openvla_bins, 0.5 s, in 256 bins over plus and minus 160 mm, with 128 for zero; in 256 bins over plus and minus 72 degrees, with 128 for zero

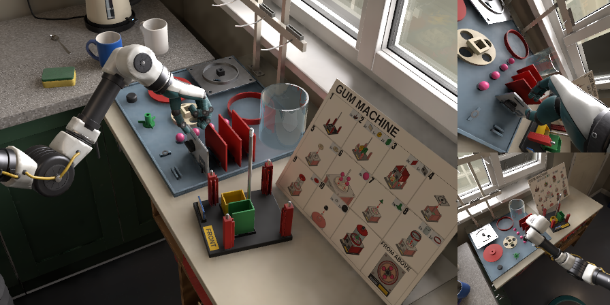R -85 -66 1353, 19 90 40, 85 -35 39, 24, tips 15 27 125, 24 66 126, 6 66 125, -10 41 66, -22 39 59. Base. Camera 969, 0 -75 -66

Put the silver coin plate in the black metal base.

128 134 133 129 127 128 36 128 133 127 128 125 127 128 126 127 128 128 127 128 128 128 128 128 128
